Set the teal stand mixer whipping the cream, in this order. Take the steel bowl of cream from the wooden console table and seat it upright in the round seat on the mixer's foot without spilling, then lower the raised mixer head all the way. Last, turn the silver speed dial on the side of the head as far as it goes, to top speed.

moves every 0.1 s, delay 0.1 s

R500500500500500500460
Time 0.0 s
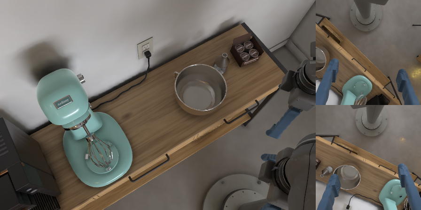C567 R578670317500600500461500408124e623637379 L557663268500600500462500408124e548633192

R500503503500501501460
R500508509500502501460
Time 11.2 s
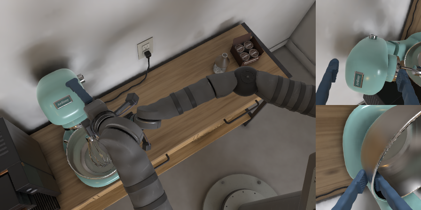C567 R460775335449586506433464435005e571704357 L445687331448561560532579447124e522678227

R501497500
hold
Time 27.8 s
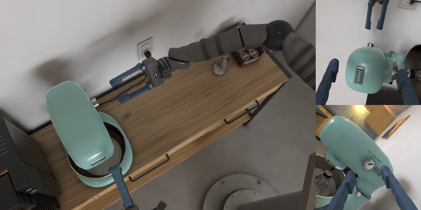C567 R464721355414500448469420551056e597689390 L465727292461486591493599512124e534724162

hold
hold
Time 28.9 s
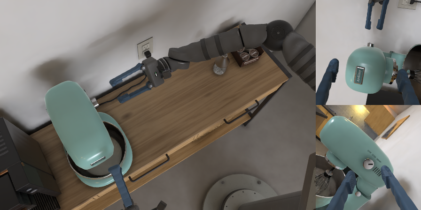C567 R464721355414500448469420551056e597689390 L465727292461486591493599512124e534724162

done
